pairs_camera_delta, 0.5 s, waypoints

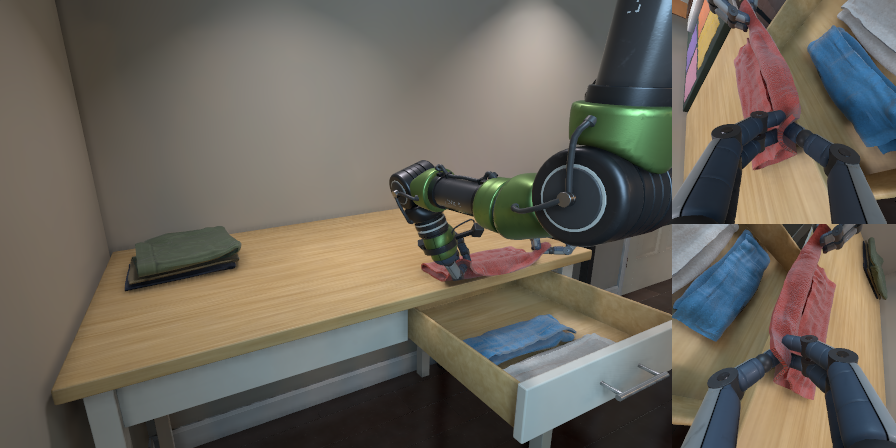R 492 58 907, -73 66 15, -62 -74 26, 0, tips 0 -6 142, 12 6 144, -12 7 144. L 275 88 821, 59 46 67, -7 85 -53, 0, tips 0 7 143, 12 -7 145, -12 -8 145. Base. Camera 1184, -5 -96 -26

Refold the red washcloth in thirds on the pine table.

R: position x=-8 y=-13 z=+16 rotation rx=-10.2 ry=+16.7 rz=+6.6 thumb thumb_x=+0 thumb_y=+19 thumb_z=-11 index index_x=+0 index_y=-14 index_z=-7 middle middle_x=+0 middle_y=-16 middle_z=-8 | L: position x=-10 y=-14 z=+16 rotation rx=-7.4 ry=-14.1 rz=-13.3 thumb thumb_x=+0 thumb_y=-20 thumb_z=-12 index index_x=+0 index_y=+15 index_z=-7 middle middle_x=+0 middle_y=+17 middle_z=-8 | base forward=+0 left=+0 turn_left=+0.0
